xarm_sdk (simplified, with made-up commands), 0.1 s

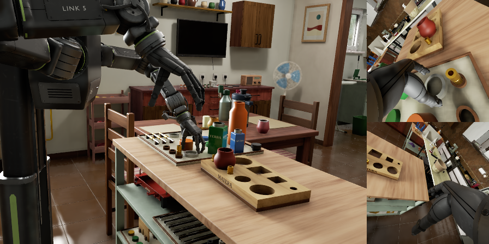R 361 -421 318, 0 0 -100, 98 -18 0, 81, tips 13 -10 103, 18 89 104, 3 90 105, -11 90 102, -24 88 86. L 480 159 41, 0 0 -100, -76 64 0, 70, tips 13 1 105, 20 -79 107, 5 -83 105, -8 -34 56, -17 -33 50. Base. Camera 307 -1086 426, 11 97 -21, 99 -10 4
right.set_servo_cartesian([360.9, -421.0, 318.4, -179.8, -0.2, 79.5])
right.set_gripper_position(850)
right.move_thumb(12.5, -10.4, 103.3)
right.move_index(17.7, 89.0, 104.3)
right.move_middle(3.3, 89.6, 105.3)
right.move_ring(-10.5, 89.9, 102.2)
right.move_little(-23.7, 87.8, 85.8)
left.set_servo_cartesian([479.7, 159.1, 40.6, 179.8, 0.1, -130.1])
left.set_gripper_position(737)
left.move_thumb(13.1, 1.5, 104.9)
left.move_index(19.8, -79.1, 107.1)
left.move_middle(5.5, -82.9, 105.5)
left.move_ring(-8.3, -33.6, 55.8)
left.move_little(-17.5, -32.8, 50.3)
base.move(0.0, 0.0, 0.0)

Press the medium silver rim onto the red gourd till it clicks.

right.set_servo_cartesian([361.0, -420.9, 318.3, -179.8, -0.2, 79.5])
left.set_servo_cartesian([479.8, 159.6, 24.1, 179.8, 0.2, -130.1])
left.set_gripper_position(687)
left.move_thumb(13.1, -0.6, 105.0)
left.move_index(20.2, -82.7, 105.5)
left.move_middle(5.5, -77.9, 105.4)
left.move_ring(-8.5, -33.6, 56.3)
left.move_little(-17.2, -32.8, 50.3)
